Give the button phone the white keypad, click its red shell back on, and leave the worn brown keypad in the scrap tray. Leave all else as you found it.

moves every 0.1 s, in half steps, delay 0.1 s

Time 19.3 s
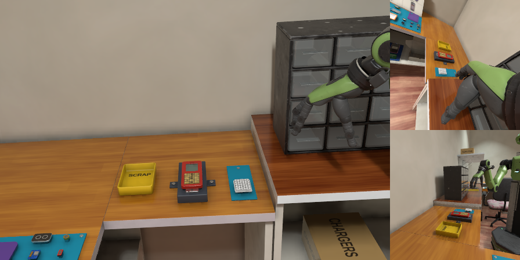C527 R560600435500600500418500557096t515488623i521606624m504606625r487607622e618609400

hold
R500496500
R500484500e500484500
R500468500e500466500
R500454500e497456501
R501448498e494452504
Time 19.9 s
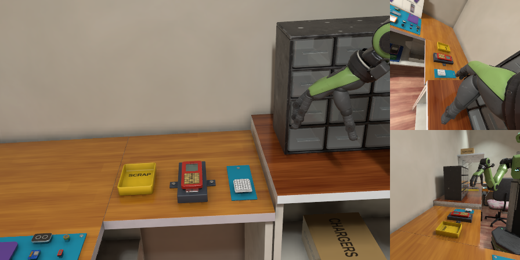C527 R560595435500600500418500557096t515488623i521606624m504606625r487607622e618606400

R500454500e497456501
R500458500e500458500
R500462500e501460498
R500458500e500458500
R500458500e500458500
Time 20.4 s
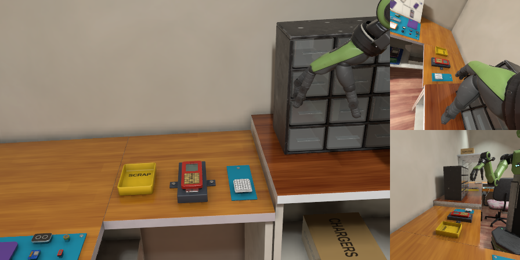C527 R560584435500600500418500557096t515488623i521606624m504606625r487607622e617594400

R500460500e501460498
R500468500e506464496
R500484500e506478496
hold
hold
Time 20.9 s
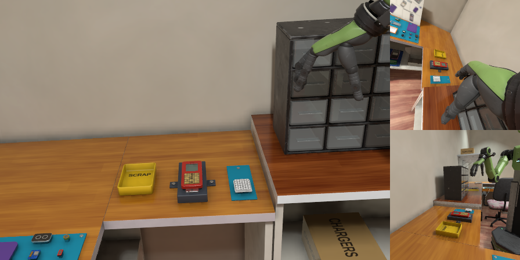C527 R561575435500600500418500557096t515488623i521606624m504606625r487607622e618584400

hold
hold
hold
B500500507
B500500523
R499500497 B500500540
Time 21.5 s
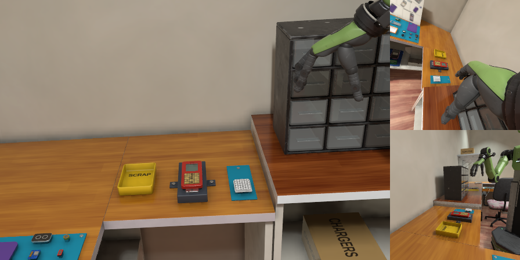C527 R560575435500600500418500557096t515488623i521606624m504606625r487607622e617584400

R497500497 B500500548
R497500497 B500500544
B500500529
B502500511
R503498503 B510500500
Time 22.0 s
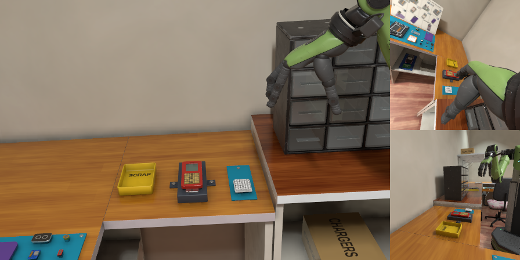C527 R544575419500600499410500544096t515488623i521606624m504606625r487607622e606584393

B523500498
B537500499
R490506503 B548500500
B556500500
B561500500
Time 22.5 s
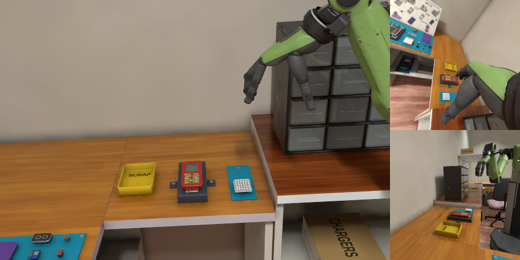C527 R532575426500600500410500544096t515488623i521606624m504606625r487607622e594584399

B563500500
B561500501
B556500501
B548500500
B538500500
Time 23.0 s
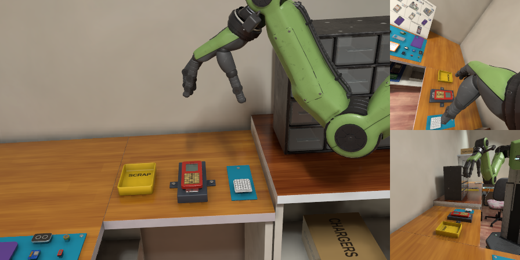C527 R502575440500600499410500544096t515488623i521606624m504606625r487607622e564584414

B525500500
B512500500
hold
hold
hold
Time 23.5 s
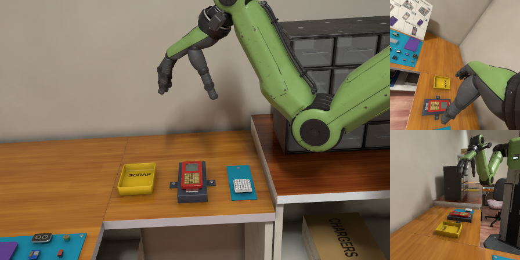C527 R491575446500600499410500544096t515488623i521606624m504606625r487607622e554584419

hold
hold
hold
hold
hold
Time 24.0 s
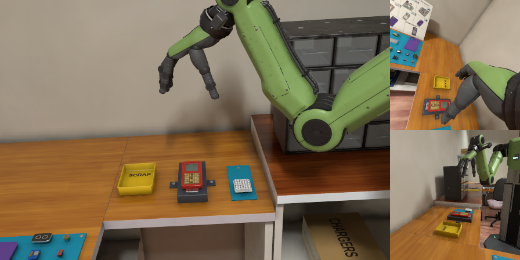C527 R492575445500600500410500544096t515488623i521606624m504606625r487607622e554584419

Ri498500500m500487500r500495501
Ri496500500m500461491r500472499
Ri495500500m501444468r501440477
Rm502453454r502441452
Ri498500500m502477460r505467451
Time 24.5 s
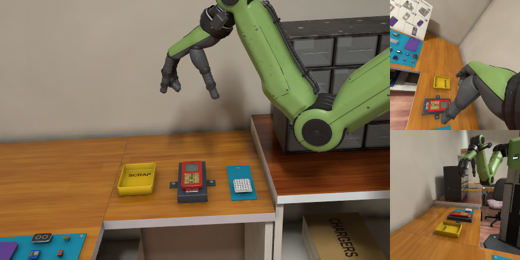C527 R492575445500600500410500544083t515488623i517606624m504567615r485574619e554584419

Rm501494479r502492467
Rm501499492
Rr500500495
R499506502502498501500t500502501i500498501m500500499r500500498
R498520506507494498500t500511503i500490503m500500498r500500497
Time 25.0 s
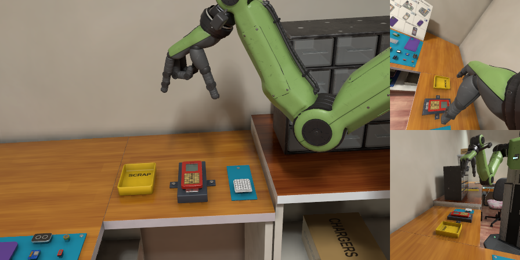C527 R492575445500600500410500544072t515488623i516605624m506544575r490540568e554584419

R496536511511486498500t500505501i500496501m499500500r500500499
R494554515518480496500t500503501i500495501
R494566517520476497500t500510502i500489502m500500499r500500499
R493570519523476496500t500503500i499501499m500500501r500500501
R495572519523476496500t500507499i499499498
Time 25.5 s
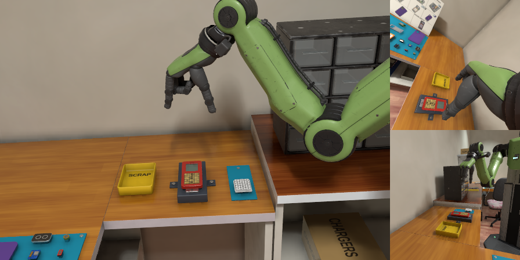C527 R491586449501599512405498531057t515495625i516592627m506544574r490540565e560590417

R496572518525476496500t500502500i500503499m501500500r500500501
R496570516525474496500t500496499i500509498m501500500
R496568516525476496500t500501499i500502498
R497560514520480497500t500500499i500500499m500500501
R498546510516484497500t500502499i500492499
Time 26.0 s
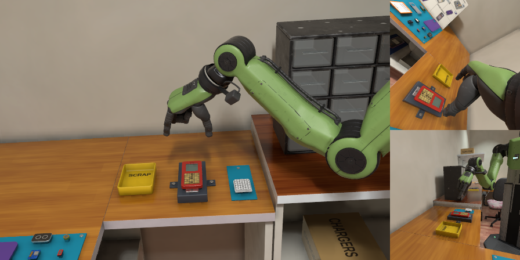C527 R489605455500594534400497508056t515499625i515597626m507543574r490540566e569597413

R500530504511490500500t500503500i500496500
R501514503t500507500i500494500m499500499
Rt501523499i501480500m500500497r500500498
R500498500500500500500t500501500i500500499m499500500r500499500
Rt500495500i500505500m500500501r500500501
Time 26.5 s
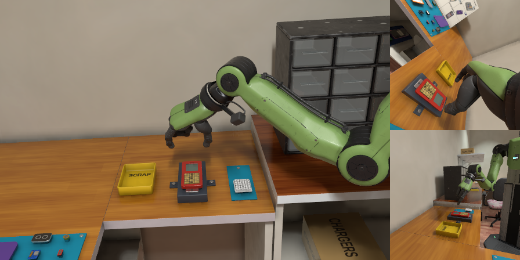C527 R489612457498591541400498500039t515510625i515584626m506544573r490540566e573599412

Rr500500501
hold
hold
hold
R500520500t500502500
